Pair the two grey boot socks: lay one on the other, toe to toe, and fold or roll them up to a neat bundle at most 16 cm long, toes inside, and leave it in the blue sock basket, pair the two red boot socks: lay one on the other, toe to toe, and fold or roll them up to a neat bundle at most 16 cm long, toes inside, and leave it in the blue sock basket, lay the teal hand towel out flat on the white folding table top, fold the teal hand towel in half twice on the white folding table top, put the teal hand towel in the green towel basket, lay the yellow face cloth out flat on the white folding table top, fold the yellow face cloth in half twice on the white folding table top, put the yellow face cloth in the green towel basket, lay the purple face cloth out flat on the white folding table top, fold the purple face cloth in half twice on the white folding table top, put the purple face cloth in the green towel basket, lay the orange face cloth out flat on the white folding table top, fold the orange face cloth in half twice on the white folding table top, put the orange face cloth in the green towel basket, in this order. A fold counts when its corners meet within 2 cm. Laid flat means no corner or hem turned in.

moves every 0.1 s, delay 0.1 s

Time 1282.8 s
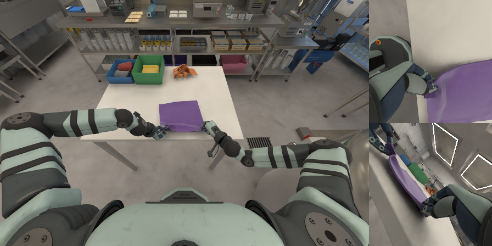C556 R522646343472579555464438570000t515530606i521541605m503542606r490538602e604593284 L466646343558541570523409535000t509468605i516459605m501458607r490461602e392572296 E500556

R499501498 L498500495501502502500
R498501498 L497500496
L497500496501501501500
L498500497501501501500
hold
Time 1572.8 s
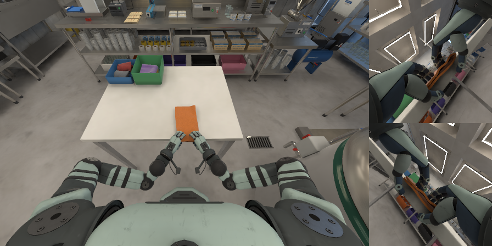C556 R507655330464567566469425559037t513515605i518565605m503563605r490562602e592619280 L491655330536567565467574442037t513486605i518436606m504437605r490437602e404623282 E500556

R501496497t500504500i500495500m500494500r500495500 L499496497t500496500i500506500m500505500r500506500
R501497497t500504500i500495500m500494500r500495500 L499497497t500495500i500506500m500505500r500506500
R501497497t500504500i500495500m500494500r500495500 L499497497t500495500i500506500m500505500r500506500
R501497497t500504500i500495500m500494500r500495500 L499497497t500495500i500506500m500505500r500506500
R501497497t500505500i500495500m500494499r500495500 L499497498t500495500i500507500m500505500r500506500
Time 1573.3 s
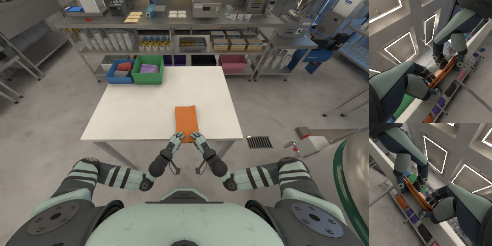C556 R508653329464567565469426559024t513520605i518558605m503556606r490555602e592618279 L491653329536567565467574442022t513480605i518445606m504445605r490446603e403622282 E500556

R501497497t500505500i500495500m500493499r500495500 L499497498t500495500i500507500m500505500r500506500
R501497498t500505500i500495500m500493499r500495500 L498497498t500495500i500507500m500506500r500506499
R501497498t499505500i500494500r500495500 L498497497t500495500i500508500m500506500r500506499
R501497498t499505500i500494500m500494500r500494500 L499497497t500495500i500508499m500506500r500506500
R501497498t500505500i500494500m500494500r500494500 L499498497t499494500i500509498m500506500r500505500
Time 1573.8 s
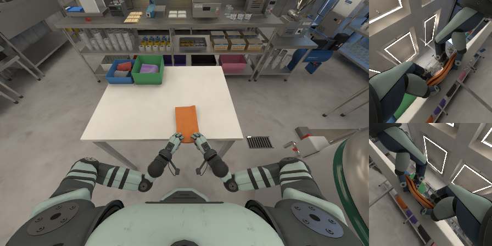C556 R508652328464567565469426559010t513527605i518551606m503548606r489548602e593617279 L490652328536567565467574442008t513473605i518453607m504452606r489454602e403622282 E500556

Rt500506500i500493500m500494500r500494500 L499498498t499494499i500509497m500506499r500505500
Rt500506500i500493499m500493499r500494500 Lt500492499i499505498m500507499r500506500
Rt500508499i500491498m501492499r500495499 Lt500495499i499505499m500502499
R501499499t500506498i499494498m501496498 Lt500488496i498509497m500503498
Rt501514495i498490496m501493496 L499499500t501480493i498515495m500506496
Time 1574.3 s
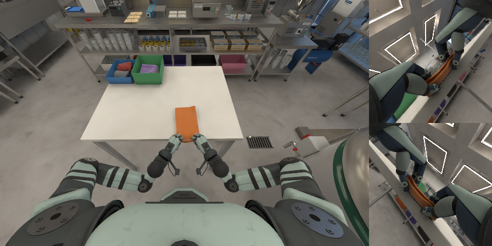C556 R508651328464567566469425559004t513529606i519546607m503544608r489540603e594617279 L490651328536567565467574442004t513471606i518454606m504456607r489460603e402622282 E500556

Rt501523492i498485495m501491495 Lt502476490i498517493m500508496
Rt502528489i498484493m501490495
hold
hold
hold
R500497500499500499500 L499497500
